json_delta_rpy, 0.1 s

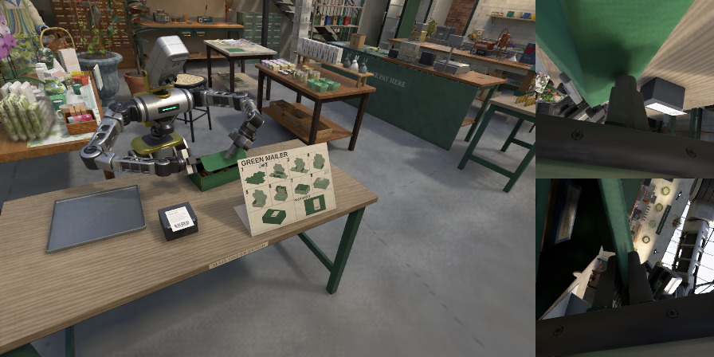R 473 -35 138, -4 99 -13, -54 9 84, 10. L 555 32 157, -17 -63 -76, 99 -13 -11, 0. Base. Camera 1441 -653 806, -56 61 -56, 70 71 7

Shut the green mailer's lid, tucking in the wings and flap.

{"right": {"position": {"x": 2.0, "y": 0.1, "z": -4.1}, "rotation": {"roll": 0.3, "pitch": 2.4, "yaw": 0.1}, "grip": 0.00}, "left": {"position": {"x": -3.3, "y": 0.4, "z": -6.8}, "rotation": {"roll": 0.2, "pitch": 0.9, "yaw": -0.2}}}
